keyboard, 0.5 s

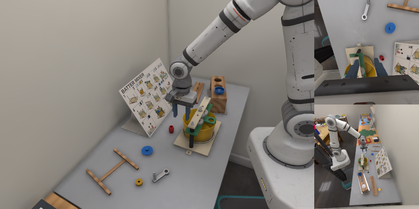R 66 540 636, 1 100 1, -88 0 48, 42. Base. Camera 741, -4 60 80, 100 7 0

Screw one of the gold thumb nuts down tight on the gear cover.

> a93 f49 s90 e1
